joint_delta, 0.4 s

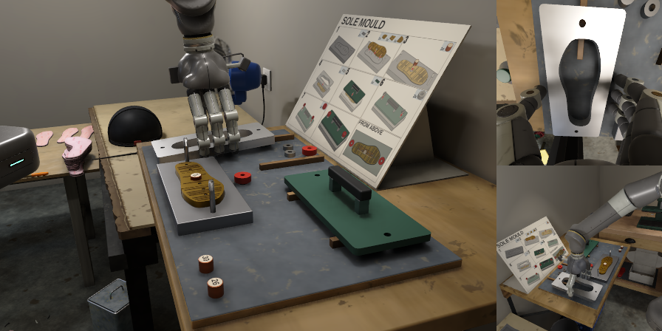R joints -44 20 -2 110 -14 54 80, 443 337 44, 5 3 -100, 60 -80 0, 121, tips 0 -73 176, 30 71 178, 0 71 178, -30 72 178. Torso joints 688. Base. Camera 821 -501 332, -31 88 -36, 95 32 -3

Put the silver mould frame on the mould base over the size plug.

R500500500500500499501489t500505500i500494500m500493500r500493500 B500500500
